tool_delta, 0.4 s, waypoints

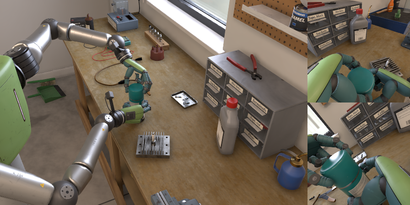R -80 796 1045, 2 34 94, 100 0 -2, 60, tips 15 10 125, 24 84 126, 6 85 125, -10 42 56, -22 41 51. L -77 729 1050, -7 80 -60, -99 1 13, 57, tips 20 -9 124, 25 -80 125, 7 -82 125, -10 -43 56, -22 -42 51. Camera 887, 0 60 80, 100 1 0

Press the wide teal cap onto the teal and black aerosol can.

R501501501500500500485t502532494i499483498m499483496r500500500l500500500 L500502500499499499485t498464493i497516497m499515497r500500500l501501501
